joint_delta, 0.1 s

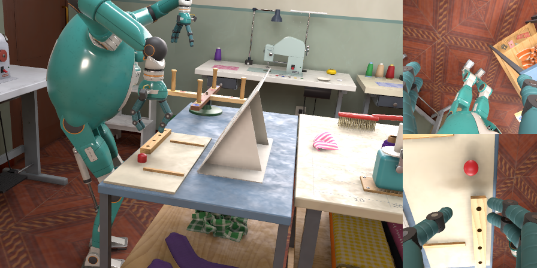R joints 72 127 -92 91 -60 63 -10, 239 -674 924, -1 1 -100, -95 30 2, 47, tips 0 -32 145, 12 31 146, -12 31 147. L joints 66 90 -17 122 -69 112 2, 353 328 1076, 0 1 -100, 59 -81 -1, 126, tips 0 75 145, 12 -74 147, -12 -74 147. Torso joints 448. Base. Camera 280 -1950 1325, 9 95 -31, 100 -7 7

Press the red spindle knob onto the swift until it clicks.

R492470446418546473414501t500500500i500500500m500500500 L501500500500500500500500 B500500500
